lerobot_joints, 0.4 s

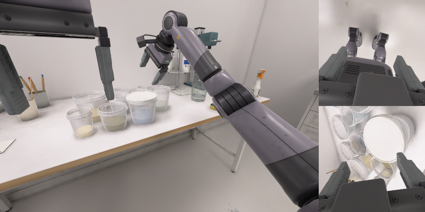R joints 100 24 -42 57 -122 98 -83, 639 -252 253, 62 18 -77, -74 -21 -64, 94. L joints 152 0 -111 66 -26 102 -120, 342 -5 274, 0 0 -100, 0 -100 0, 94. Torso joints 216. Camera 141 -43 326, 82 -42 -39, -46 -89 0
{"right_j1.pos": 99.7, "right_j2.pos": 24.1, "right_j3.pos": -42.4, "right_j4.pos": 57.2, "right_j5.pos": -121.8, "right_j6.pos": 97.7, "right_j7.pos": -83.2, "right_grip.pos": 100, "left_j1.pos": 152.1, "left_j2.pos": 0.0, "left_j3.pos": -111.5, "left_j4.pos": 65.9, "left_j5.pos": -26.4, "left_j6.pos": 101.8, "left_j7.pos": -119.7, "left_grip.pos": 100, "t1.pos": 216.0}

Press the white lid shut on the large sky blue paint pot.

{"done": true}
